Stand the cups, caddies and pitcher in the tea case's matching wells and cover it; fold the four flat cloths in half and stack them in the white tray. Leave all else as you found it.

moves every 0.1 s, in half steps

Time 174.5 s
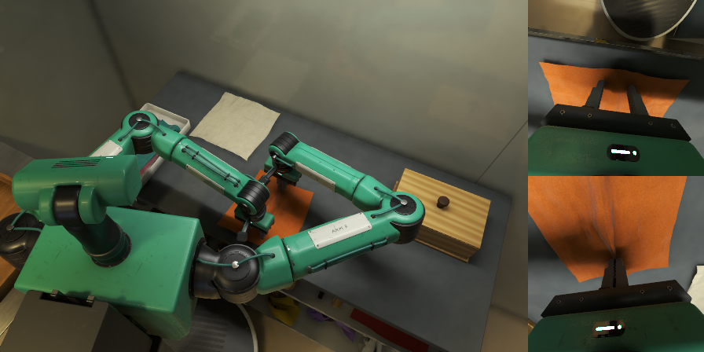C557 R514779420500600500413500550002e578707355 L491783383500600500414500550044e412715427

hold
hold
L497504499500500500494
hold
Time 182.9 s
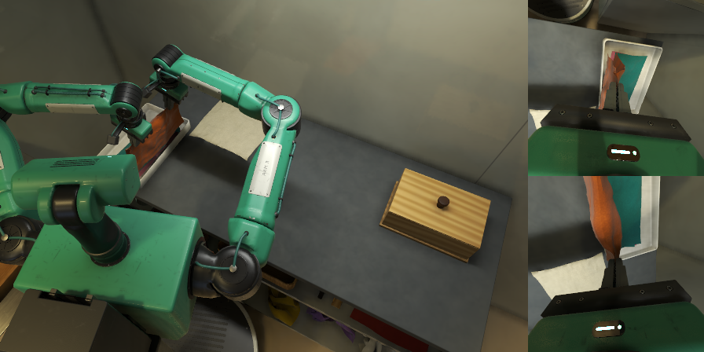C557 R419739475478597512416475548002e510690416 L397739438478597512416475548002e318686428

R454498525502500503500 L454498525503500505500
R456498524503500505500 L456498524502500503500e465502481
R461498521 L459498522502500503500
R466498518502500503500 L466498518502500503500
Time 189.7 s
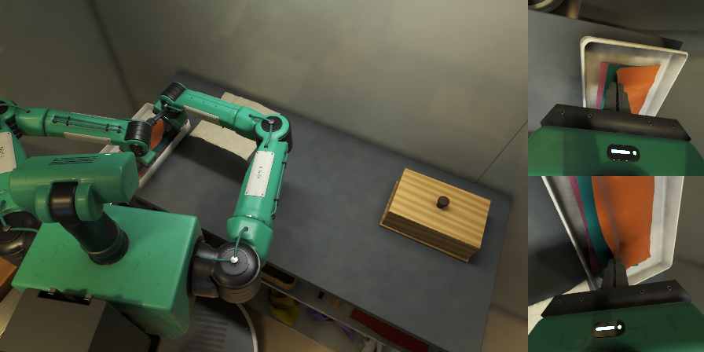C557 R410775481467593518419462546002e506711419 L388776444468593519419463546002e316706431

hold
hold
R501498497500500500514 L501498497500500500514
hold
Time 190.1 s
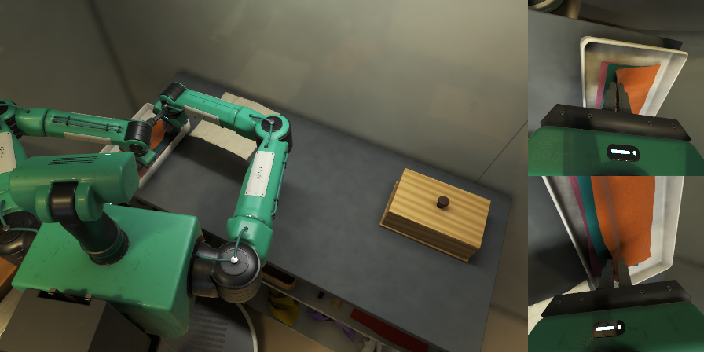C557 R410775481467593518419462546016e506711419 L388776444468593518419463546013e316706431

hold
L502498499
hold
hold
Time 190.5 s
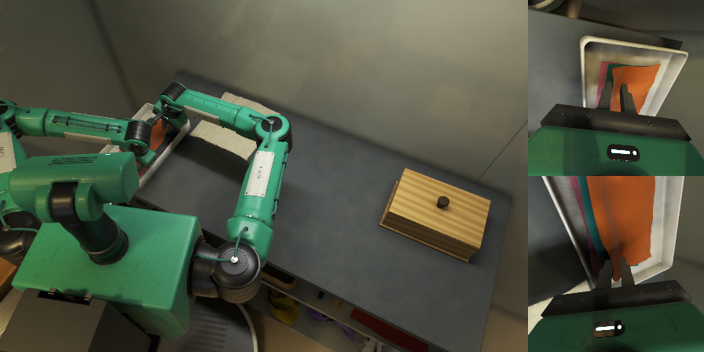C557 R410775481467593518419462546016e506711419 L388776444468593518419463546016e316706431

hold
R502494496 L502494496
R504490495 L504490495
R507482496501500497500 L507482496
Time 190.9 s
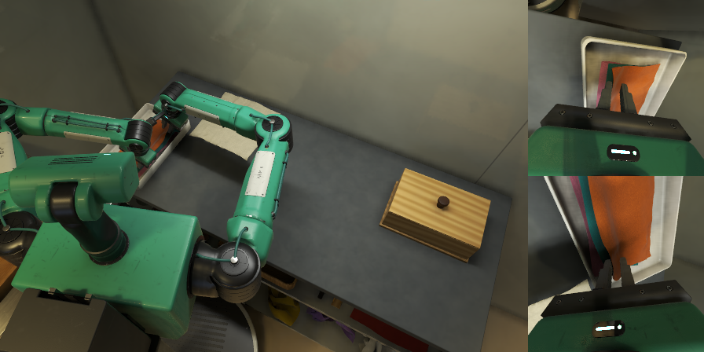C557 R411774480467593518419463546016e506711419 L389775443468593518419463546016e316706431

R510476494 L509474495499500498500
R512470493499500498500 L512468493498502497500
R516468492498502497504 L515464494498502497504
R522468489497504495500 L518466494497502495500
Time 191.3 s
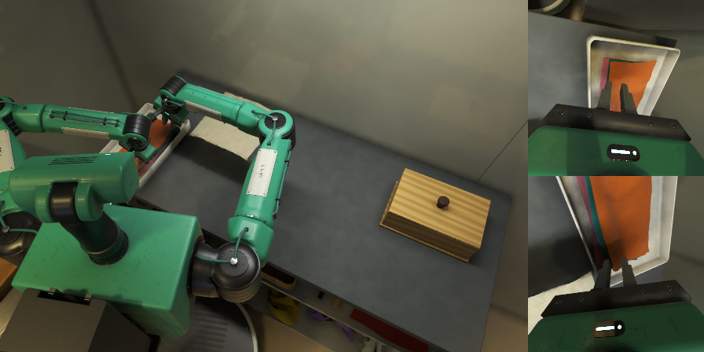C557 R414768479470594517419465547020e508707419 L391768442470594517419466547020e316703431

R524470490496504493503 L519468493496504493506
R527472491495506491500 L520468495496506493500
R525474492495506491500 L519470496495506491500
R524476493496504493500 L517474497495504491500
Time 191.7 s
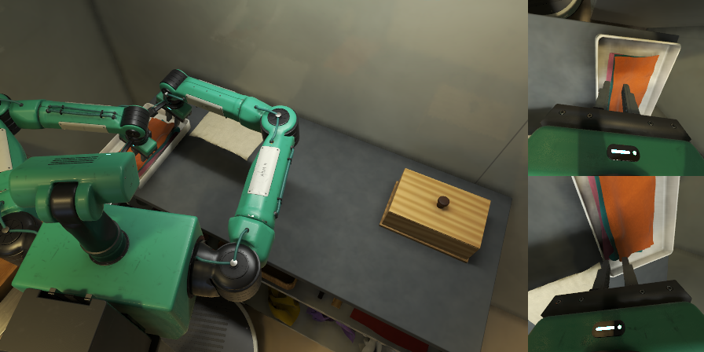C557 R419762478476596515419472551023e510702418 L395761442477596515419473551023e316701431

R521480492496504493503 L515478498496504493503
R516484495497504495500 L512484497
R510490497498502497500 L507490496499502498500
R505496497 L503494498
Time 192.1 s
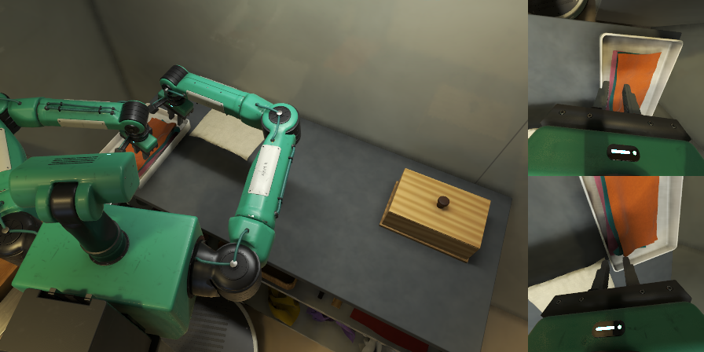C557 R422759477480597513419476554026e511699418 L397759442480597513419476554026e316700431

hold
hold
R506498499500502500500 L504498500500502500500
R514498501500506500500 L508498505499506498503
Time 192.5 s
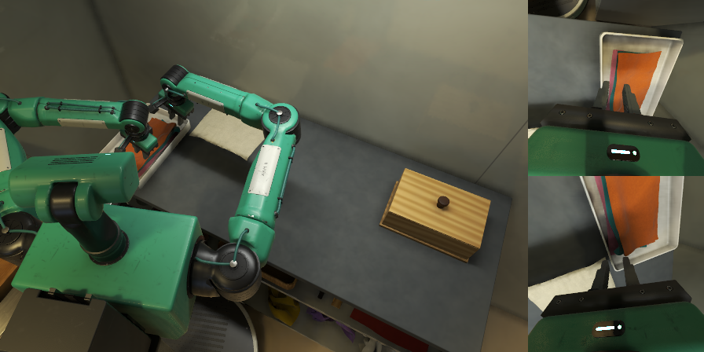C557 R423759477480597514420476555026e511699418 L398758442480597513420476555026e317700431

R525498503499510498500 L512498512499510498500
R534496506498514497503 L515498517499514498500
R542496508498518497500 L519498524498518497500e512498504
R549498508495522496500 L523498531497522495503e512496504
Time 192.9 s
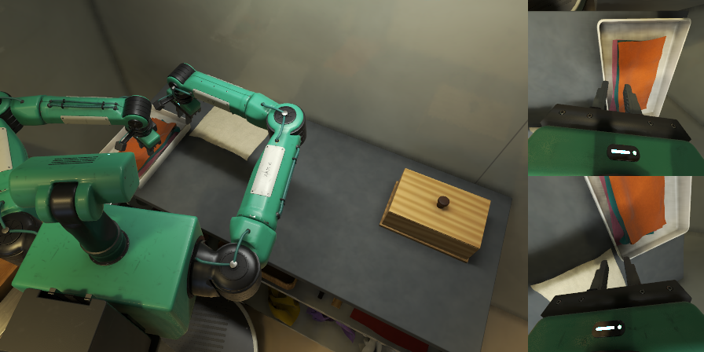C557 R431759479484598514426479564029e514698417 L401759447484598514426479564032e318700431

R558498507495526496500 L529498536497526495500
R562496510495530496504 L531498540496530493500
R562498510495530496500 L532500542494530494500
R560500506495528496500 L531502540495528496503
